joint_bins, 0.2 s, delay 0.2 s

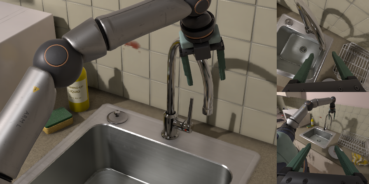R joints 74 47 -3 139 -65 84 26, 249 -92 1319, 29 87 -40, 95 -31 2, 80. L joints -45 144 36 42 119 -85 -113, 567 496 1232, 26 21 -94, 94 -28 19, 62. Torso joints 392. Camera 187 -329 1779, 22 81 -55, 96 -27 -2

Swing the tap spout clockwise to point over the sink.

128 128 127 128 128 128 128 255 121 128 129 121 129 131 124 198 128
